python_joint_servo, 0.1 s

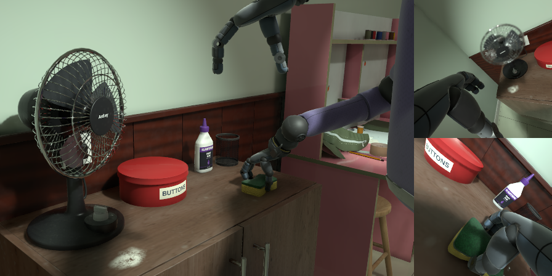R joints -13 48 -6 96 10 -56 69, 361 -525 819, -1 0 -100, 71 -71 0, 44, tips 16 7 105, 26 66 107, 7 66 107. L joints 95 0 -83 91 -124 96 -93, 471 -79 1184, 0 0 -100, -100 0 0, 83, tips 17 11 104, 26 -92 107, 7 -92 107. Torso joints 453. Camera 573 556 1225, -6 -97 -24, -100 5 2
right.servo_j([-0.230, 0.839, -0.100, 1.668, 0.170, -0.974, 1.201])
right.gripper.move(0.044)
right.move_thumb(0.016, 0.007, 0.105)
right.move_index(0.026, 0.066, 0.107)
right.move_middle(0.007, 0.066, 0.107)
left.servo_j([1.665, -0.001, -1.453, 1.584, -2.166, 1.677, -1.625])
left.gripper.move(0.083)
left.move_thumb(0.017, 0.011, 0.104)
left.move_index(0.026, -0.092, 0.107)
left.move_middle(0.007, -0.092, 0.107)
torso.move(0.453)

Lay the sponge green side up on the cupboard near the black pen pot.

right.servo_j([-0.272, 0.838, -0.090, 1.703, 0.153, -0.976, 1.226])
right.gripper.move(0.029)
right.move_thumb(0.017, 0.011, 0.105)
right.move_index(0.026, 0.063, 0.107)
right.move_middle(0.007, 0.063, 0.106)
left.servo_j([1.665, -0.002, -1.453, 1.585, -2.166, 1.678, -1.623])
